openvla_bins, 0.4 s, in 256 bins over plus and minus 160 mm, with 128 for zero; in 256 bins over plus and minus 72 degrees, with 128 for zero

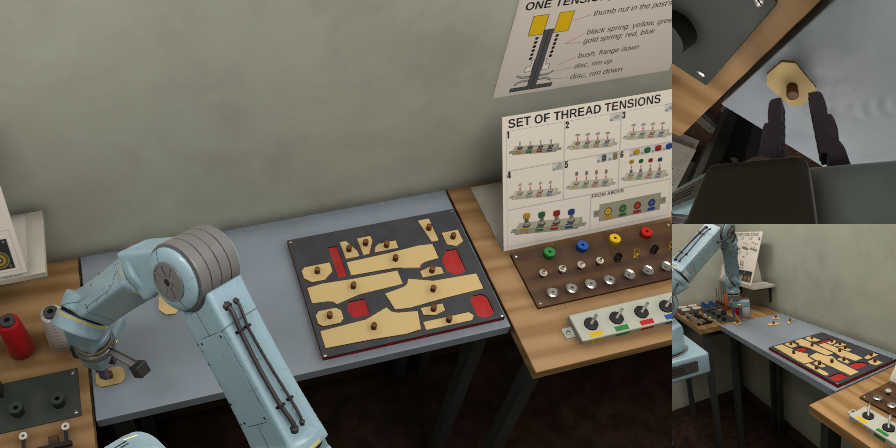R -425 271 1429, -5 63 78, 22 -75 62, 21. Base. Camera 1343, 5 -63 -78

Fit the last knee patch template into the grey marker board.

127 130 129 128 128 128 76 128 128 128
